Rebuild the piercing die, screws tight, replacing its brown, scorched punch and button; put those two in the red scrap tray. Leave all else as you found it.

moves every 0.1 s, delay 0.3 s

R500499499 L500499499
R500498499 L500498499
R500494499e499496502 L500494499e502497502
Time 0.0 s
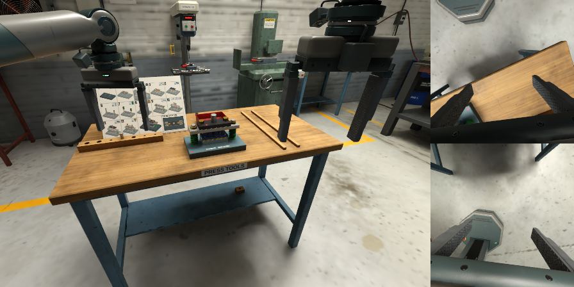C530 R546549335500600500600500500128e618497291 L427568387500600500400500499128e385515314 E499530

R500489499e499491502 L500489498e502491502
R500483498e499484502 L500483498e502485502
R500478498e499479502 L500477498e502480502
R500472498e499475502 L500472499e503476502
R500467499e498472502 L500467499e504472502
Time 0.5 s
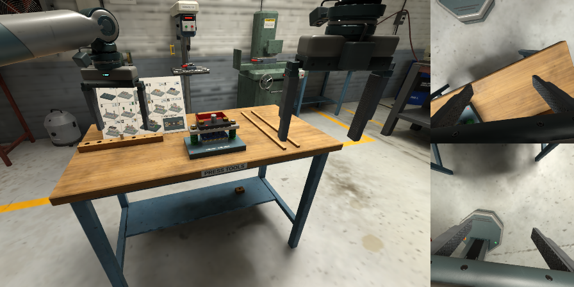C530 R546548335500600500600500500128e618497291 L427568387500600500400500500128e385515314 E499530

R500466499e498472502 L500467499e504472502
R500469499e498472502 L500468498e503473502
R500471499e499473502 L500471498e503474502
R500472499e499474502 L500471499e503474502
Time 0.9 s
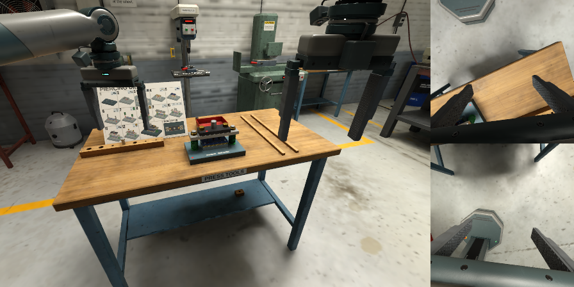C530 R546548335500600500600500500128e618496291 L427567387500600500400500500128e385514314 E499530

R500473499e499474503 L500473499e503475502
R500472498e499474503 L500472499e503474503
R500471498e499473503 L500471499e502474502
R500470498e499472502 L500470499e503473502
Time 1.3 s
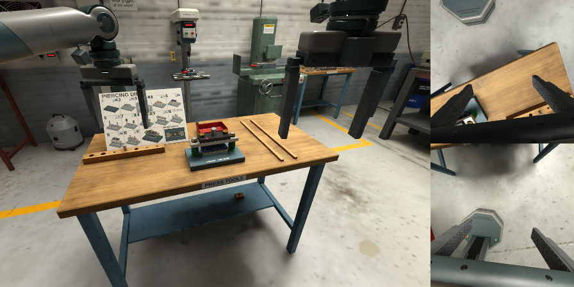C530 R546547335500600500600500500128e617496291 L427566387500600500400500499128e385514314 E499530

R500471499e499473502 L500471498e502473502
R500473499e499473502 L500472498e502474502
R500472499e499473503 L500472498e502474502
R500471499e499473503 L500471499e503474503
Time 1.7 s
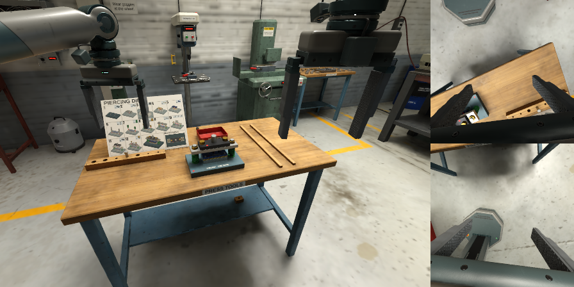C530 R546547335500600500600500500128e617496291 L427566387500600500400500500128e385514314 E499530

R500470499e499473502 L500470499e503473503
R500471498e499473502 L500470499e503473503
R500471498e499473502 L500471498e503473502
R500472498e499473502 L500472498e503474502
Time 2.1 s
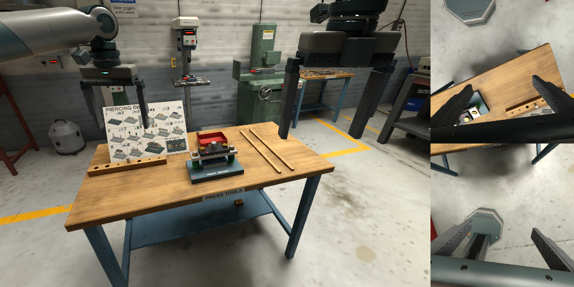C530 R546547335500600500600500500128e617496291 L427566387500600500400500499128e385514313 E499530

R500472499e498474502 L500472498e503475503
R500474499e499475503 L500473499e503476503
R500473499e499475503 L500473499e503475503
R500473498e499474503 L500473499e503475503
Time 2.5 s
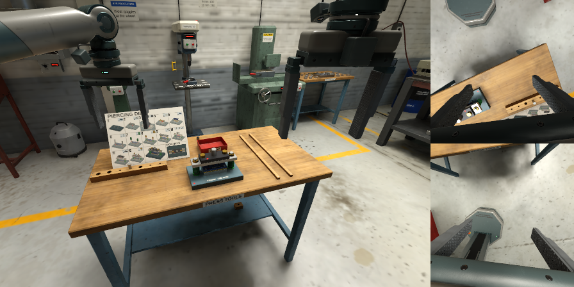C530 R546547335500600500600500500128e617496291 L427566387500600500400500500128e385514313 E499530

R500473498e499474502 L500473498e502474503
R500475498e499474503 L500475498e502475503
R500480498e500477503 L500479498e501478503
R500486499e500484503 L500485498e501485503
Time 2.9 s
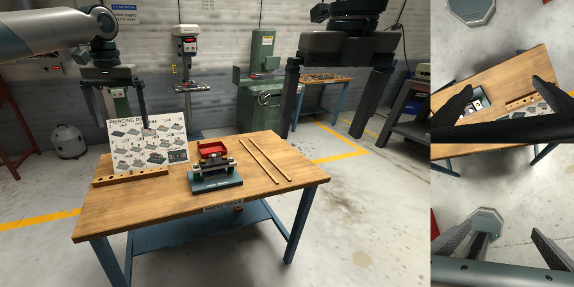C530 R546547335500600500600500500128e617496291 L427566387500600500400500499128e385514313 E499530

R500492499
hold
hold
hold
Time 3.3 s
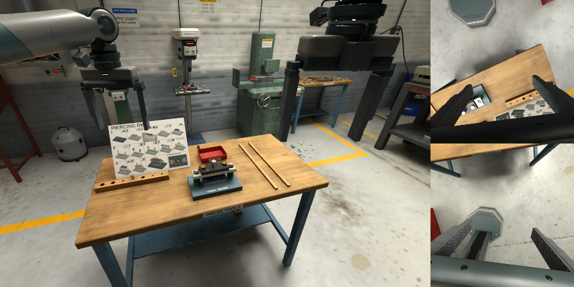C530 R546549335500600500600500500128e618497291 L427568387500600500400500499128e385515314 E499530

hold
hold
B502500500
L500499499 B506500500
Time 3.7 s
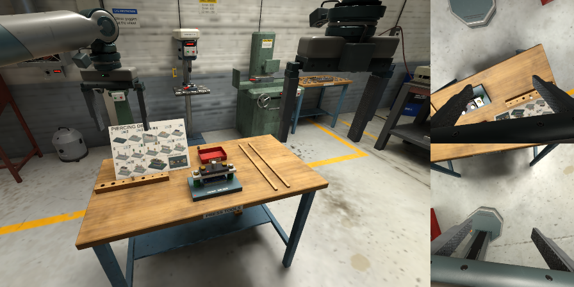C530 R546549335500600500600500500128e618497291 L427568386500600500400500499128e385515313 E499530

B512499500
B516499499
B521499499
B525498499
B530498499
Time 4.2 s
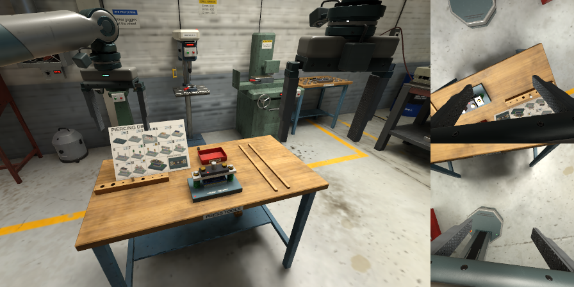C530 R546548335500600500600500500128e618497292 L427567387500600500400500500128e385515315 E499530

B534498499
B537498499
B540497499
B544497499
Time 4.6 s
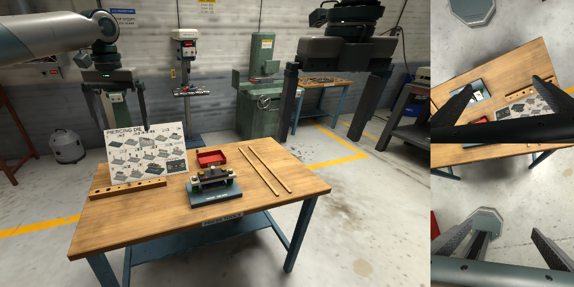C530 R546549335500600500600500500128e618497292 L427568387500600500400500499128e385515314 E499530

B548497499
B550497499
B552497498
B554497498
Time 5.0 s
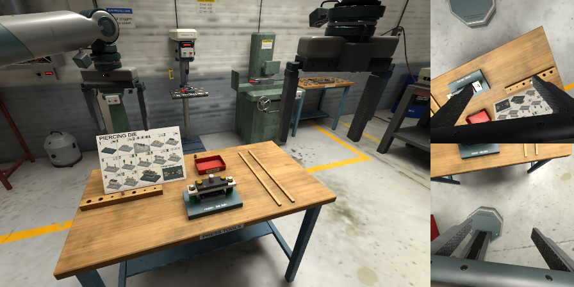C530 R546549335500600500600500500128e618497292 L427568387500600500400500499128e385515314 E499530

B555496498
B556496499
B557496499
B558497498
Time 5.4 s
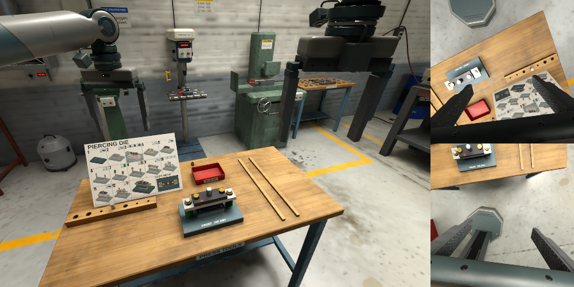C530 R546549335500600500600500500128e618497291 L427568387500600500400500499128e385515314 E499530

B557497498
B557497498
B556496499
B554496498
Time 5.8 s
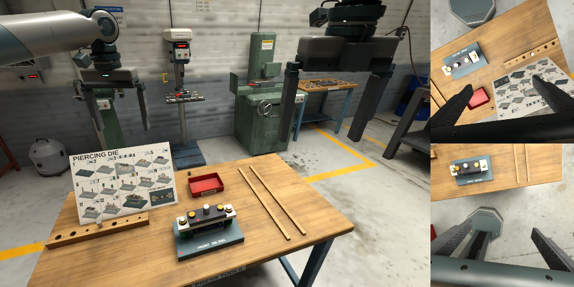C530 R546549335500600500600500500128e618497291 L427568387500600500400500499128e385515314 E499530

B552496498
B550497498
B548497499
B545497499
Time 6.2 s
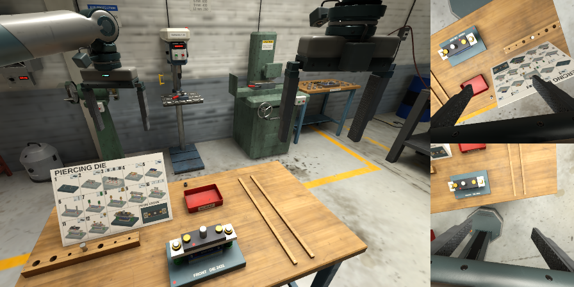C530 R546549335500600500600500500128e618497291 L427568386500600500400500499128e385515313 E499530

B542497499
B539498499
B535498499
B531498499
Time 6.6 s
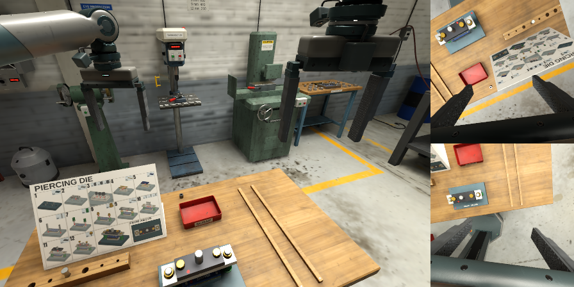C530 R546549335500600500600500500128e618496291 L427568386500600500400500499128e385515313 E499530

B526498499
B522499499
B517499500
B513499500
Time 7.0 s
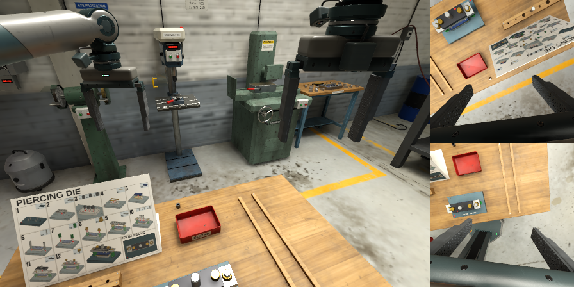C530 R546549335500600500600500500128e618496290 L427568386500600500400500499128e385515313 E499530

B508499500
hold
hold
hold
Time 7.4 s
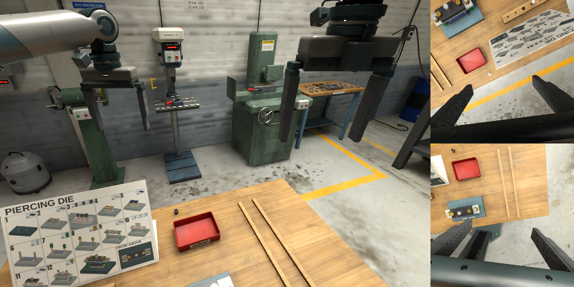C530 R546549335500600500600500500128e618496290 L427568386500600500400500499128e385515313 E499530

hold
hold
hold
E504509
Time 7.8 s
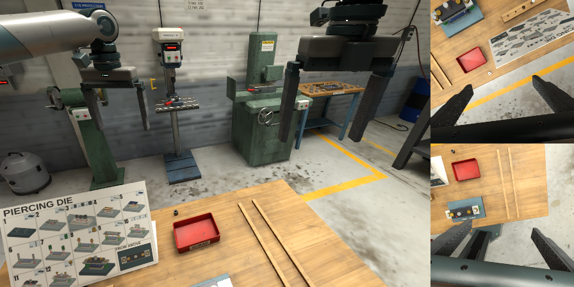C530 R546548335500600500600500500128e618497291 L427568386500600500400500499128e385515313 E499530

E515532
L500498497 E529563
E540587
E542593
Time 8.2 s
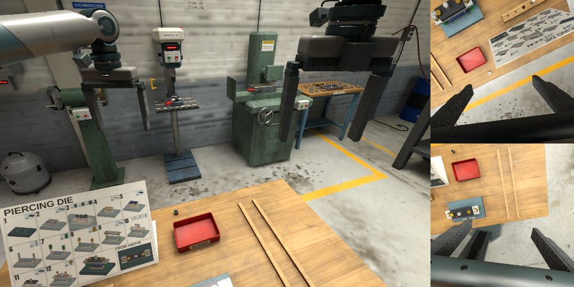C531 R547549335500600500600500500128e618496291 L428568387500600500400500500128e385515314 E500530

E534575
hold
hold
hold
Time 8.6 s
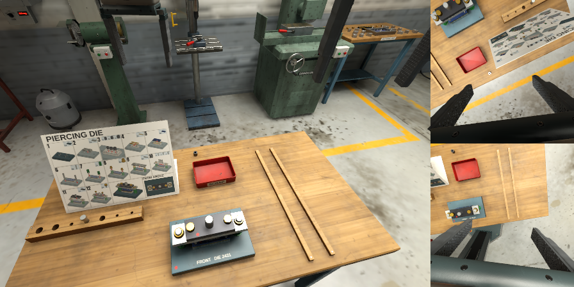C548 R561542329500600500599500487128e625490275 L450561396500600500401500513128e398508330 E507547

hold
hold
hold
hold
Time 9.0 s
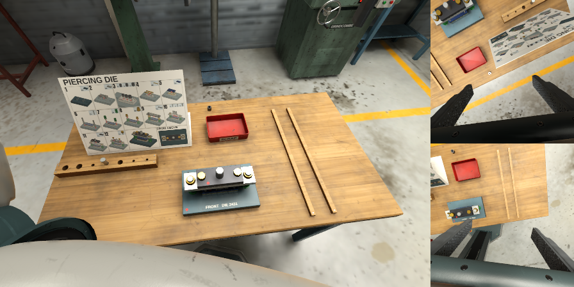C556 R567539326500600500598500480128e628487268 L462559401500600500402500520128e405505338 E511556

R493509497500508500460 L495506492500504500460
R485522496500516500460 L489515485500509500460
R474538494500523500460e491498511 L480526476500515500460
R466550493500525500460e487498516 L474533470500520500460
R461557492500526500460e483498521 L471537466500523499460
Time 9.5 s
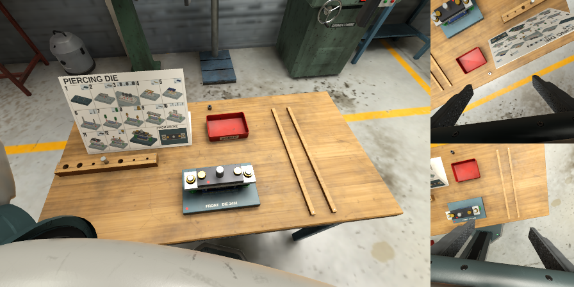C557 R567541326500600500597500476101e628487268 L461559400500600500403500522113e404506338 E512556

R459561492500526500500e480499526 L470539465500524499479
R459562492500526501500e476499529 L470539464500524500500
R460562492500526501500 L471540464499524500500
R461561492501526501500 L472540463499524500500
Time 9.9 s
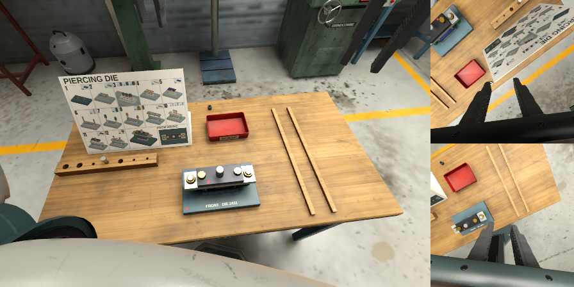C557 R556557324501600500586499450036e625486272 L454570391500600500410500543038e392511335 E512556

R461561492501526501500e463501537 L472540463499524500500
R460561492501526501500e457502539 L472539463500524500500
R460562491500526501500e452504541 L471539463500524500500
R460562491500526501500e447507542 L471539464500524500500
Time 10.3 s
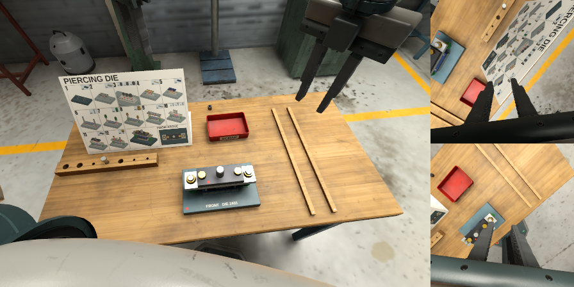C557 R545575322501600499571499429036e616485282 L445582381500600500423500563038e377519329 E512556

R460562492500525501500e442510542 L471539464499524500500
R461562492501525501500e438513540 L472540464499524500500
R462562492501526500500 L472539463499524500500
R466564493501526500500 L472539463500524500500
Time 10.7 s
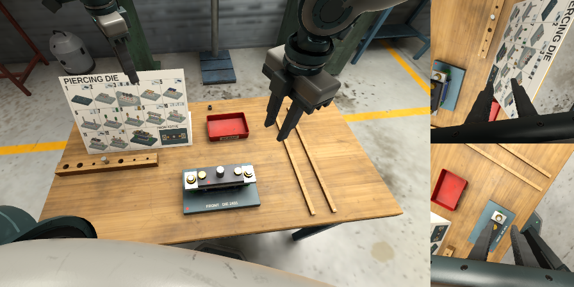C557 R530598320501600499544499410036e601486294 L434597369500600501446499584038e365528322 E512556

R472564493500526501500e447533537 L473538464500524500500
R481558495501526501500e471546536 L476534468500521500500
R490547497501528501500e493550531 L481527474500517500500
R497530499501539501500 L490516483500511501500
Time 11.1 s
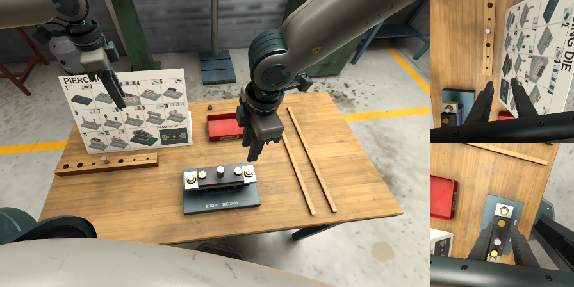C557 R518619318501600500516499401036e580490307 L425610357500600500470500595038e355536313 E512556

R501515499501551501500 L496507491
R502504499501561500500e495502502
R501500498500565500500e500503501
R499499498500567500500e505507502
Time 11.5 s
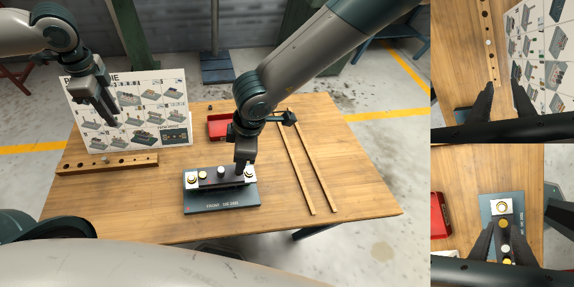C557 R514634317500600500480500402036e573504318 L419619350500600500488500599038e348543304 E512556

R499499498500567500500
R501500499500567500500
R502499499500567500500
R502499499500567500500e491494498
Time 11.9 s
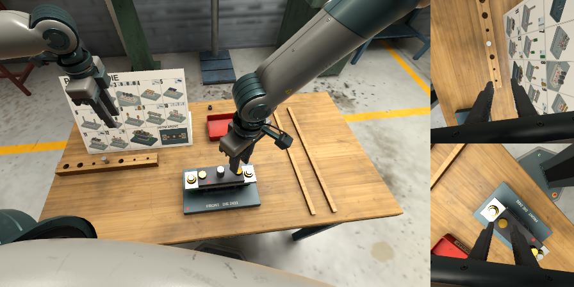C557 R514634317500600500420500440036e573505318 L419619349500600500489500599038e348543304 E512556

R501499498500567500500e498499500
R500499498500567499500e503506503
R500500498500563500500
R501500499500546500500
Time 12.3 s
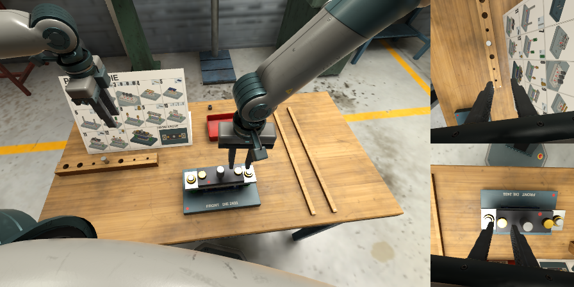C557 R514634317500600500401500511036e573505318 L419619349500600500489500599038e348543304 E512556

hold
hold
hold
hold
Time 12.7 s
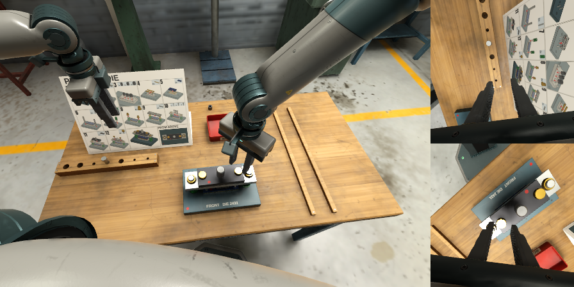C557 R514634317500600500427500569036e574506318 L419619350500600500489500599038e348543304 E512556

hold
hold
hold
R502499498 L502498498
hold
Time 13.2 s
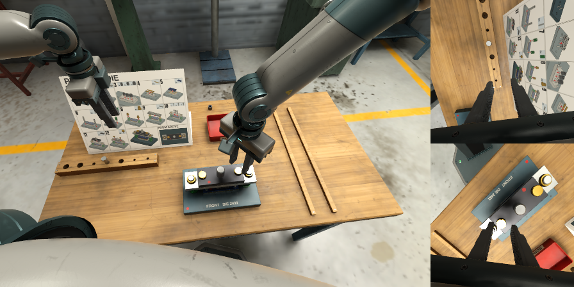C557 R514634317500600500430500571036e574506319 L419619349500600500489500599038e348543304 E512556

hold
R501499498
R501499498
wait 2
R501509498500505500500
R501519497500509500500e500523510
R501525497500510500500e504533513
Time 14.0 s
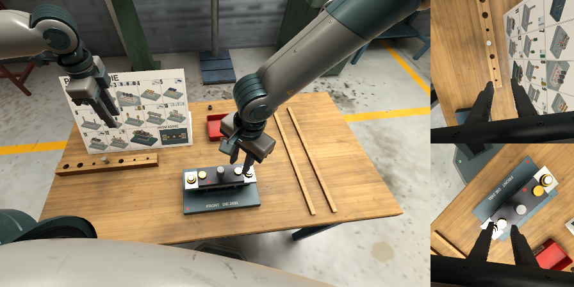C557 R514634317500600500430500571036e574506318 L419619349500600500489500599038e348543304 E512556

R500524497501508500500e511540514
R500515498e509529509
R501508498
hold
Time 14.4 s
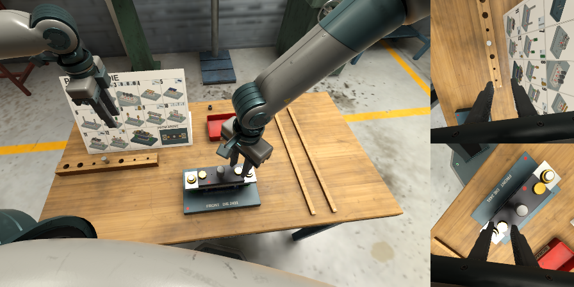C557 R515640317500600499436500577036e574511321 L419619349500600500489500599038e348543304 E512556

R500500498500500500464
hold
hold
hold
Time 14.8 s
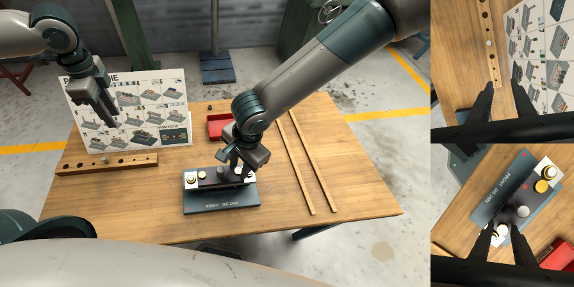C557 R514643317500600500438500579035e577518323 L419619349500600500489500599038e348543304 E512556

R501499498500496500500
R501499498500477500500
R501499498500454500500e498499500
R501499498500437500500
R501499498500429500500e496497500
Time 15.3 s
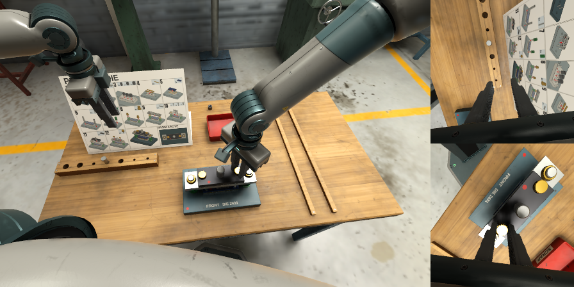C557 R514643317500600500438500578022e577518323 L419619349500600500489500599038e348543304 E512556

R501499498500427500500
R501499498500427500500e495495499
R501499498500427500500
R501499498500427500500
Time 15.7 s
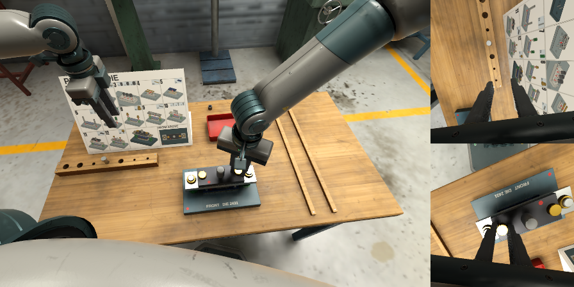C557 R514643317500600500405500531022e576517323 L419619349500600500489500599038e348543304 E512556

R501499498500426500500e496498500
R501499498500426500500
R501499498500426500500e495497500
R501499498500426500500 L501499498
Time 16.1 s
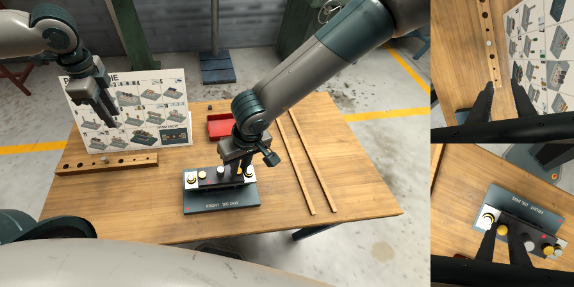C557 R514643317500600500413500451022e575516322 L419619349500600500489500599038e348543304 E512556

R501499498500426500500e495497499
R501499498500426500500
R501499498500427500500e496496499
R501499498500427500500
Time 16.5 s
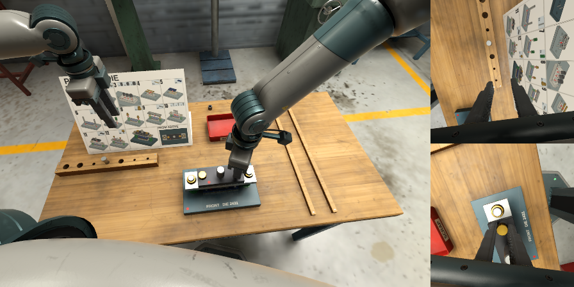C557 R514643317500600500477500403022e574515322 L419619349500600500489500599038e348543304 E512556

R501499498500427500500e496498500
R501499498500426500500
R501499498500426500500
R501499498500426500500e509510502
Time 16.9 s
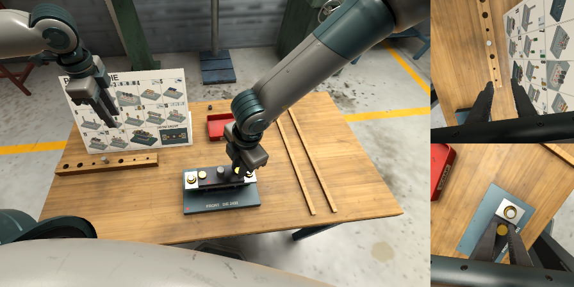C557 R515643317500600500556500417022e573513322 L419619349500600500489500599038e348543304 E512556

R501499498500426500500
R501499498500426500500
R501499498500426500500
R501499498500427500500e500501501
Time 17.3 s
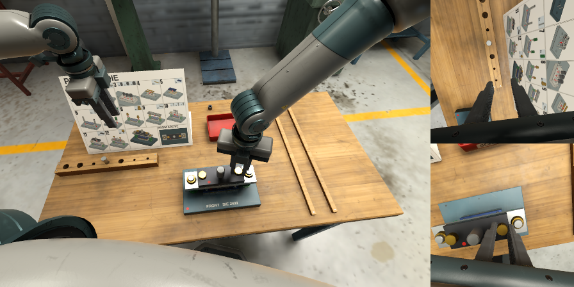C557 R515643317500600500599500486022e573514322 L419619349500600500489500599038e348543304 E512556

R501499498500427500500
R501499498500430500500e497498500
R501499498500449500500
hold
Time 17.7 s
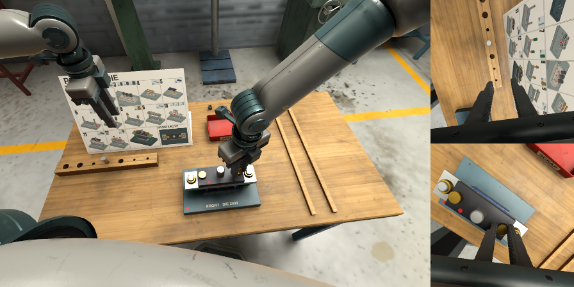C557 R514642317500600500577500564022e575516322 L419619349500600500489500599038e348543304 E512556

hold
hold
hold
hold
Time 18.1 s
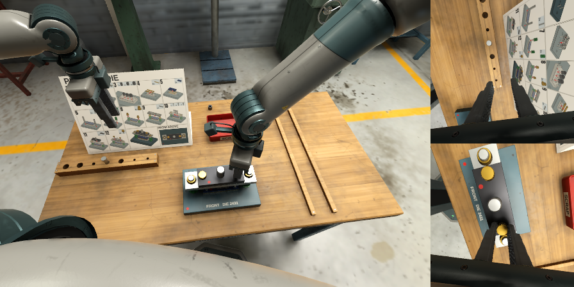C557 R514643317500600500525500597022e574515322 L419619349500600500489500599038e348543304 E512556

R501499498500500500510
R501499498500500500509
hold
hold
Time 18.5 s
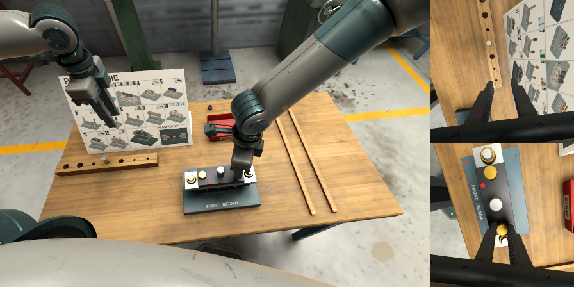C557 R514643317500600500522500597023e574515322 L419619349500600500489500599038e348543304 E512556

R500499500500512500500
R500500499500534500500e501502501
R501500499500555500500
R501500499500568500500e502503501
